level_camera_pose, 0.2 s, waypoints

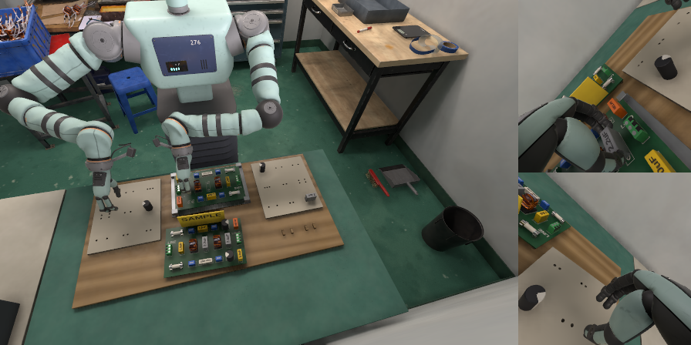R -414 659 366, 0 100 0, -2 0 -100, 33, tips 12 17 104, 21 62 106, 5 62 106. L -218 690 453, 0 100 0, -25 0 97, 32, tips 12 -17 104, 20 -61 105, 5 -62 105. Base. Camera 757, 4 80 60, 100 -5 0
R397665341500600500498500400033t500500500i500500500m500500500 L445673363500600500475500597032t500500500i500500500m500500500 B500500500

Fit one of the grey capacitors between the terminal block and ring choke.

Ri500499500m500499500 L445673363499600500475500597017t501490498i499505499m499505499
